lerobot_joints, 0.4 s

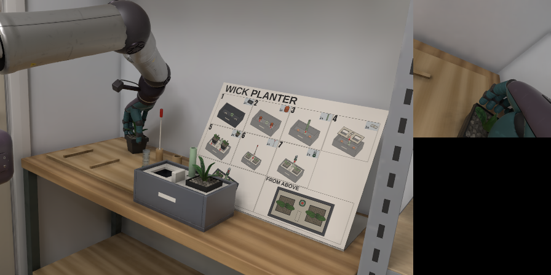R joints 22 81 53 49 -25 43 -55, 748 70 63, -1 0 -100, 58 81 -1, 68, tips 15 5 124, 21 88 125, 4 88 125, -12 89 122, -27 89 109. Torso joints 775. Base. Camera -313 -588 410, 90 35 -26, 38 -92 7
{"j1.pos": 22.0, "j2.pos": 81.1, "j3.pos": 52.6, "j4.pos": 48.7, "j5.pos": -25.0, "j6.pos": 43.4, "j7.pos": -55.1, "grip.pos": 71, "thumb_x.pos": 15.2, "thumb_y.pos": 5.1, "thumb_z.pos": 124.3, "index_x.pos": 21.2, "index_y.pos": 88.4, "index_z.pos": 125.5, "middle_x.pos": 4.2, "middle_y.pos": 88.2, "middle_z.pos": 125.3, "ring_x.pos": -12.3, "ring_y.pos": 89.3, "ring_z.pos": 121.8, "little_x.pos": -26.8, "little_y.pos": 89.2, "little_z.pos": 109.1, "t1.pos": 775.0, "forward.pos": 0.0, "left.pos": 0.0, "turn_left.pos": 0.0}

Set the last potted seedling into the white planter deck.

{"j1.pos": 22.1, "j2.pos": 81.1, "j3.pos": 52.6, "j4.pos": 48.8, "j5.pos": -25.0, "j6.pos": 43.2, "j7.pos": -55.2, "grip.pos": 60, "thumb_x.pos": 15.2, "thumb_y.pos": 11.1, "thumb_z.pos": 124.3, "index_x.pos": 21.2, "index_y.pos": 83.4, "index_z.pos": 125.5, "middle_x.pos": 4.2, "middle_y.pos": 83.2, "middle_z.pos": 125.3, "ring_x.pos": -12.2, "ring_y.pos": 84.3, "ring_z.pos": 121.8, "little_x.pos": -27.8, "little_y.pos": 86.2, "little_z.pos": 109.1, "t1.pos": 775.0, "forward.pos": -0.1, "left.pos": -0.1, "turn_left.pos": 0.0}
